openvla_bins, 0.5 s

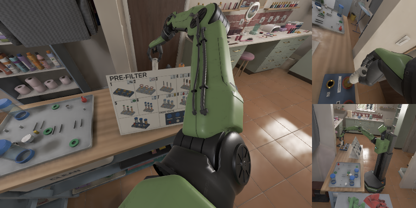R -6 -290 678, 0 66 75, -96 -21 18, 30, tips 14 25 124, 24 69 125, 6 70 125, -10 43 55. Base. Head -49 48. Camera 514, 0 -66 -75

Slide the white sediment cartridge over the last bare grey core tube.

128 152 155 128 136 136 41 128 128 128 128 128 128 128 128 128 128 128 128 128 128 128 128 128
